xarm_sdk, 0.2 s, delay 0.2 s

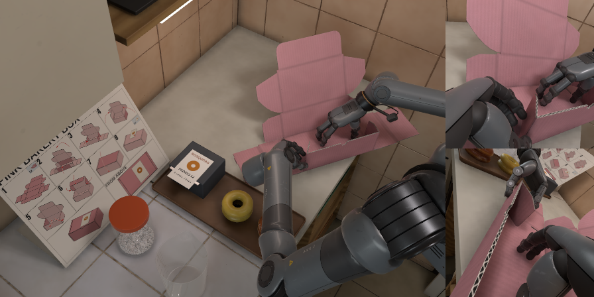R 519 -142 908, 1 2 -100, 34 94 3, 89, tips 17 -6 123, 28 99 125, 6 99 125, -13 40 67. L 492 19 931, -32 -73 -60, -94 32 12, 23, tips 15 -28 122, 25 -67 123, 6 -68 123, -13 -41 64. Base. Camera -93 639 1995, 54 -32 -78, -51 -86 1
right.set_servo_cartesian([518.7, -141.8, 907.7, 178.5, 0.4, 160.2])
right.set_gripper_position(786)
right.move_thumb(16.8, -6.5, 123.2)
right.move_index(28.3, 98.7, 124.6)
right.move_middle(5.6, 99.0, 124.7)
right.move_ring(-13.1, 40.1, 66.6)
left.set_servo_cartesian([491.6, 19.0, 931.1, 169.0, -52.1, -99.9])
left.set_gripper_position(205)
left.move_thumb(15.3, -27.7, 121.8)
left.move_index(25.4, -67.1, 123.4)
left.move_middle(5.6, -67.6, 122.9)
left.move_ring(-13.2, -40.5, 64.1)
base.move(0.0, 0.0, 0.0)

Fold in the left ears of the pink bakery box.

right.set_servo_cartesian([518.3, -142.2, 897.0, 178.6, -0.4, 160.5])
right.set_gripper_position(648)
right.move_thumb(15.9, 3.7, 125.4)
right.move_index(27.9, 98.8, 124.6)
right.move_middle(5.6, 101.8, 125.4)
right.move_ring(-13.1, 40.1, 66.7)
left.set_servo_cartesian([487.0, 4.8, 929.4, 168.8, -52.3, -99.7])
left.set_gripper_position(12)
left.move_thumb(18.6, -44.0, 118.4)
left.move_index(25.3, -60.4, 122.1)
left.move_middle(5.6, -61.1, 121.5)
left.move_ring(-13.2, -41.5, 59.5)
